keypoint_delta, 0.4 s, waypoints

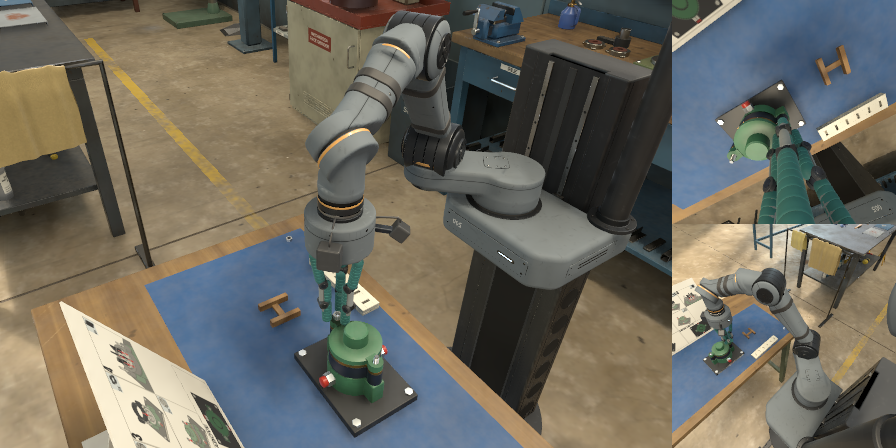R 14 608 602, 0 100 1, -73 0 69, 19. Base. Camera 1580, 1 59 81, 100 -2 0

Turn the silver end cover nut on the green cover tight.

R500500500511500531491500469 B500500500
